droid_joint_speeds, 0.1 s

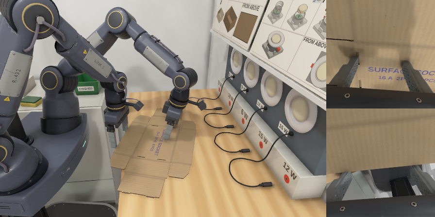R joints -48 45 -2 109 -18 43 70, 320 67 13, -1 -1 -100, -16 -99 1, 100. L joints -8 52 8 77 -25 73 19, 504 110 16, -24 3 -97, -15 -99 0, 75. Torso joints 480. Base. Camera 538 -608 517, -7 87 -49, 100 7 -1

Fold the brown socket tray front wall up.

[-0.01, -0.04, -0.01, 0.04, 0.04, -0.06, 0.08, 0.09, 0.00, 0.00, 0.00, 0.00, 0.00, 0.00, 0.00, 0.32, 0.000, 0.000, 0.000, 0.00]
